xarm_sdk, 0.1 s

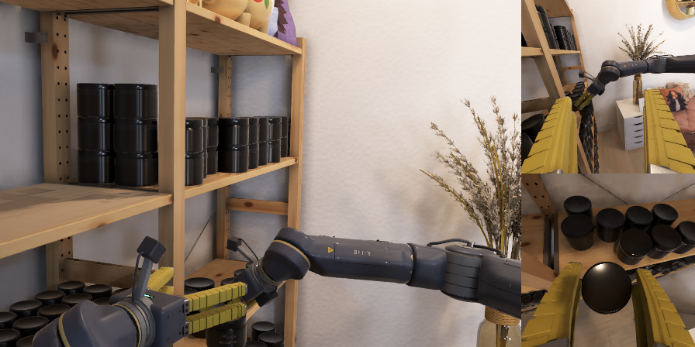R 853 -64 1118, 72 17 -67, 22 -97 0, 82. L 586 160 1288, 37 -93 0, -93 -37 0, 104. Camera -64 588 1559, 77 -63 -12, -63 -78 2
right.set_servo_cartesian([853.4, -64.1, 1118.5, -179.6, -47.6, 12.6])
right.set_gripper_position(633)
left.set_servo_cartesian([585.7, 160.0, 1287.8, 13.1, -89.9, 98.7])
left.set_gripper_position(802)

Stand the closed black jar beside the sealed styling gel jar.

right.set_servo_cartesian([893.9, -39.6, 1110.7, -179.8, -48.0, 12.7])
right.set_gripper_position(513)
left.set_servo_cartesian([585.8, 160.4, 1287.7, 14.1, -89.9, 97.7])
left.set_gripper_position(801)
